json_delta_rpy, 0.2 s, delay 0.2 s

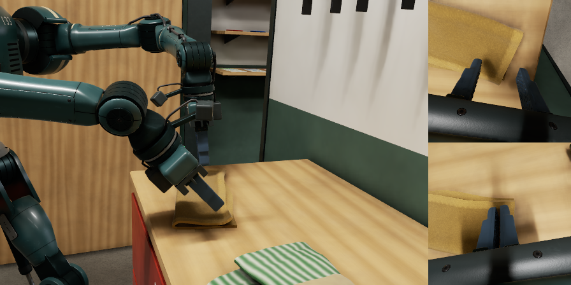R 711 -41 927, 45 50 -74, 74 -67 -1, 4. L 590 152 931, 12 2 -99, -53 85 -5, 50. Camera 958 -566 1186, -42 87 -27, 90 44 4

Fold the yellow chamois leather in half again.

{"right": {"position": {"x": 0.2, "y": 0.4, "z": -8.8}, "grip": 0.06}, "left": {"position": {"x": -0.2, "y": 0.3, "z": -7.7}}}
